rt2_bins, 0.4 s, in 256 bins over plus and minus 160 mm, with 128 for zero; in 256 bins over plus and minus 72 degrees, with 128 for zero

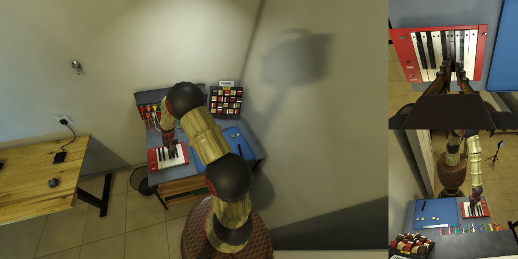R 568 -19 85, 0 0 -100, -31 -95 0, 10. Base. Camera 43 149 963, 54 -36 -76, -55 -84 0

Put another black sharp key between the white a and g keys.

0 128 127 127 128 128 128 240 128 128 128
